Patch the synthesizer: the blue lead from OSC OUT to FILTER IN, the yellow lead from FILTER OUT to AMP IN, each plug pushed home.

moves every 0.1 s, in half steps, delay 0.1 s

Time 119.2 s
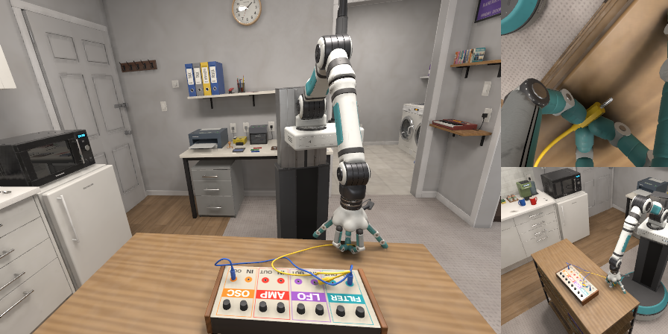C520 R567630406500600500462500407007t500489632i605466636m507510632r493510632l399467639e567483464

R498482502i494502504l505502503
R498474502i494502504l504501502
R500464502i493502504
R500456500i493502504l503501501
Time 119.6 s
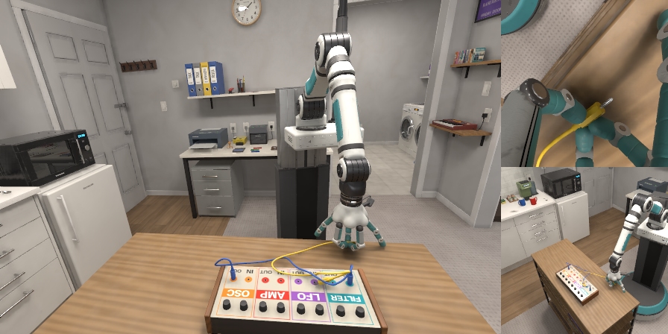C520 R567627407500600500462500407007t500489632i598468641m507510632r493510632l405469643e567481466

R498456500i495502503l503501501
R498464500i496502502l503501502
R498480502l503501501
R498492502
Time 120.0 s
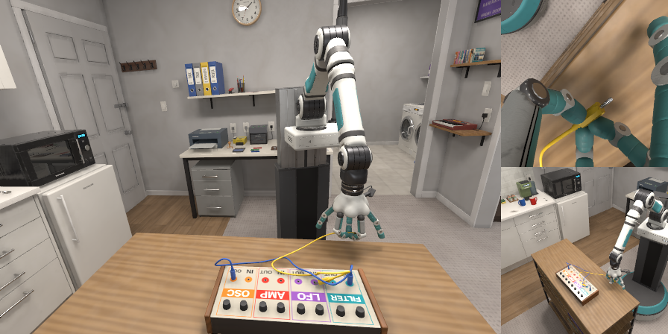C520 R567618406500600500462500407007t500489632i591470644m507510632r493510632l409470644e568476470

hold
hold
R480482499498504500500
R457464496496506501500
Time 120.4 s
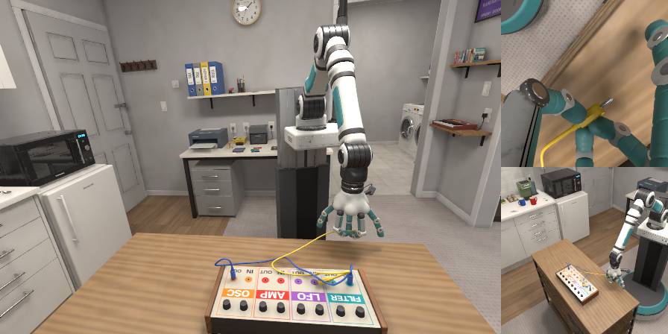C520 R565616406500600500461499408007t500489632i589471645m507510632r493510632l411471645e567474471

R439450496494506501500
R428444494492508503500
R422438492492510503500
R420436493492510503500
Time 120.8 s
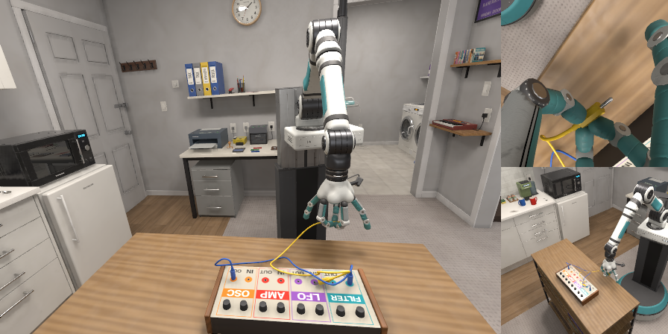C520 R553606404498600495457495410007t500489632i589471645m507510632r493510632l411471645e562469476

R418434491492510503500
R418434491492508503500
R418434491492508503500
R420434491492510503500
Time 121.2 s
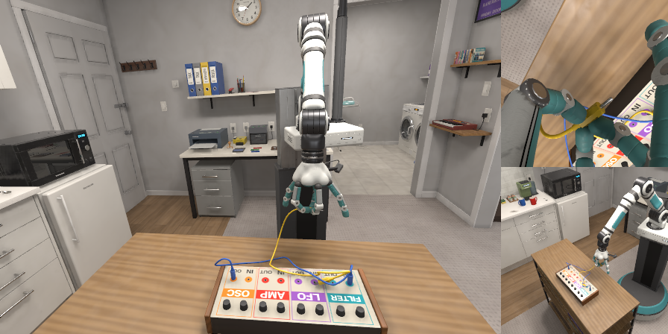C520 R534591402496599489451489414007t500489632i589471645m507510632r493510632l411471645e556464483

R420434491492510503500
R418434489490510503500
R418438487490510503500
R418438487491510505500
